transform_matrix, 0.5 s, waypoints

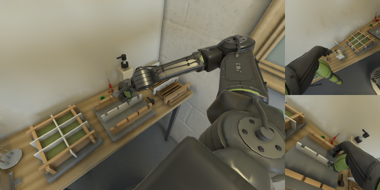R 450 -266 866, 6 1 -100, 100 -6 6, 21, tips 15 28 124, 23 65 125, 6 65 125, -10 40 66, -21 39 60. L 250 260 1176, 0 0 -100, -100 0 0, 96, tips 15 12 123, 21 -106 124, 4 -106 125, -13 -107 122, -28 -104 102. Base. Head -41 47. Camera 81 -52 1342, 51 -45 -73, -66 -75 0
right matrix: 0.057 0.997 0.058 0.450 0.998 -0.058 0.014 -0.266 0.017 0.057 -0.998 0.866; gripper: 0.021; thumb: 0.015 0.028 0.124; index: 0.023 0.065 0.125; middle: 0.006 0.065 0.125; ring: -0.010 0.040 0.066; little: -0.021 0.039 0.060
left matrix: 0.000 -1.000 0.000 0.250 -1.000 0.000 -0.001 0.260 0.001 0.000 -1.000 1.176; gripper: 0.096; thumb: 0.015 0.012 0.123; index: 0.021 -0.106 0.124; middle: 0.004 -0.106 0.125; ring: -0.013 -0.107 0.122; little: -0.028 -0.104 0.102
base: 0.000 0.000 0.000
head: -0.716 0.822

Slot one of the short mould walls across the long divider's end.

right matrix: 0.056 0.998 0.037 0.384 0.998 -0.056 0.004 -0.456 0.006 0.036 -0.999 0.872; gripper: 0.023; thumb: 0.015 0.027 0.124; index: 0.023 0.067 0.125; middle: 0.006 0.067 0.125; ring: -0.010 0.041 0.066
left matrix: 0.000 -1.000 0.001 0.249 -1.000 0.000 -0.001 0.259 0.001 -0.001 -1.000 1.177
